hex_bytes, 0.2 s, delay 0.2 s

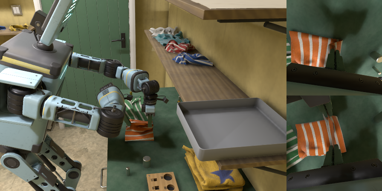R -77 711 1022, 47 88 -11, 1 -13 -99, 3. L 36 718 1020, 0 99 -14, 0 -14 -99, 3. Base. Camera 1600, 0 47 88, 100 0 0

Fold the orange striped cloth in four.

800800800800800800FFF800800800800800800FCE80B870800
